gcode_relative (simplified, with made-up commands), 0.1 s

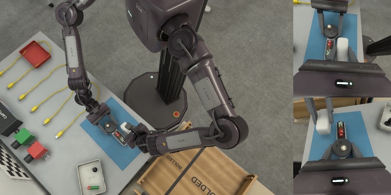R 412 201 873, -19 74 -64, 97 25 0, 57. L 344 266 913, 16 -62 -77, -97 -25 0, 35. Base. Camera 411 540 2033, -19 -31 -93, -86 51 1

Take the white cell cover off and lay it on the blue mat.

T1 G91 G1 X0.0 Y0.0 Z0.0 A0.0 B0.0 C0.0 S47.4
T2 G91 G1 X-6.1 Y-0.3 Z-9.7 A0.0 B0.0 C0.0 S0.0
